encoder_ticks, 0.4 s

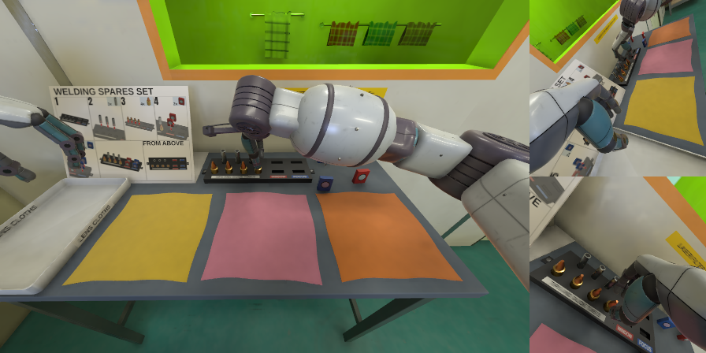R joints 120 28 -76 115 44 -98 72, 749 27 75, 11 -10 -99, 99 6 10, 29, tips 21 33 153, 30 83 154, 5 83 154. L joints 116 94 -59 117 115 -73 -24, 567 447 182, 0 0 -100, -66 75 0, 50, tips 21 -23 153, 30 -93 155, 5 -93 154. Torso joints 244. Base. Head 0 40. Camera 274 0 400, 76 0 -64, 0 -100 0
3410,2369,1178,3354,2545,933,2868,29,21,33,153,30,83,154,5,83,154,3372,3115,1377,3376,3352,1216,1776,50,21,-23,153,30,-93,155,5,-93,154,244,0,0,2048,2049,2504

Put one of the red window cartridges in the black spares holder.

3440,2422,1215,3360,2599,951,2814,30,21,33,153,29,83,154,5,83,154,3372,3113,1378,3377,3350,1215,1779,50,21,-23,153,30,-93,155,5,-93,154,244,0,0,2048,2049,2504
